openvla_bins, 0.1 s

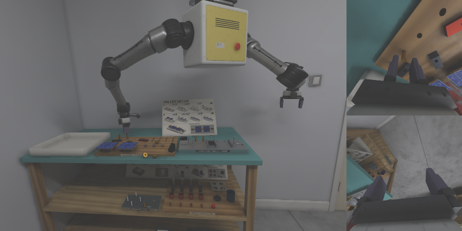R 789 -63 1094, 4 98 20, 93 4 -37, 94. L -341 113 1187, 5 98 20, 41 16 -90, 28. Base. Camera 1228, -4 -98 -20

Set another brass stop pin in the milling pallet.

128 128 128 128 128 128 255 128 130 129 128 127 128 76 128 128 128
